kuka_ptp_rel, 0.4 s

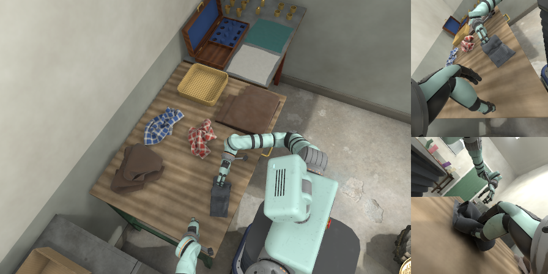R joints 24 45 -22 108 133 -72 -50, 400 -102 824, -2 60 -80, -3 80 60, 3, tips 12 29 105, 17 43 106, 3 45 106. L joints 59 82 -52 137 94 -57 24, 390 161 892, 0 0 -100, -47 88 0, 58, tips 13 -4 105, 17 -75 106, 4 -75 105. Torso joints 187. Base. Camera 175 356 2148, 27 -43 -86, -89 -45 -5

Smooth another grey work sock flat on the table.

R: PTP_REL {A1 2.73, A2 4.27, A3 -0.44, A4 0.49, A5 0.56, A6 -2.40, A7 3.28}
R: GRIP(0.0)
L: PTP_REL {A1 -0.05, A2 0.05, A3 0.02, A4 0.04, A5 -0.03, A6 0.05, A7 -0.02}
L: GRIP(57.7)
